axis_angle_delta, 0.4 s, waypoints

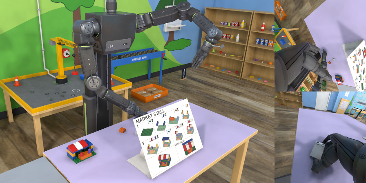R 214 143 0, -38 29 -88, 60 80 1, 34, tips 15 7 92, 14 71 93, 5 37 62, -8 34 56, -18 32 50. L 496 310 442, 2 -80 -60, 53 -50 69, 81, tips 13 10 103, 18 -89 104, 3 -90 105, -11 -90 102, -24 -88 86. Base. Camera 1355 -1003 865, -67 64 -37, 68 73 3

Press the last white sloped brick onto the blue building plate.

right position: -0.1 0.0 -0.3; rotation: -0.87 0.47 -0.18 0.3; gripper: 2.6; thumb: -0.2 0.6 -0.2; index: -0.1 -0.4 -0.1; middle: 0.0 0.0 0.0; ring: 0.0 0.0 0.0; little: 0.0 0.0 0.0
left position: 0.1 0.1 0.0; index: 0.0 0.0 0.0; middle: 0.0 0.0 0.0
base: 0.0 0.0 0.0
